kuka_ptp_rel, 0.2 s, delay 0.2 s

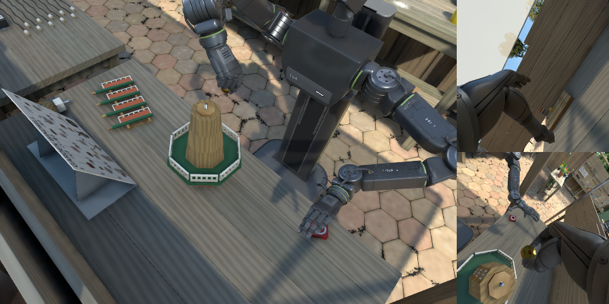R joints 135 18 -119 63 158 -80 -51, 520 -45 443, -1 -10 -100, 2 100 -10, 13, tips 13 21 104, 13 56 105, 5 38 53, -9 36 47, -18 35 43. L joints 76 80 -102 127 -25 -52 91, 537 323 170, 72 22 -66, -69 22 -68, 81, tips 13 19 98, 17 -97 101, 3 -98 100, -11 -98 98, -24 -96 80. Torso joints 636. Base. Camera 977 345 972, -47 -37 -80, -69 72 8

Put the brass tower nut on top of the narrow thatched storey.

R: PTP_REL {A1 -2.38, A2 3.43, A3 0.73, A4 2.39, A5 -1.04, A6 1.38, A7 -2.49}
R: GRIP(0.0)
L: PTP_REL {A1 -0.02, A2 0.03, A3 0.00, A4 -0.03, A5 -0.05, A6 0.05, A7 0.06}
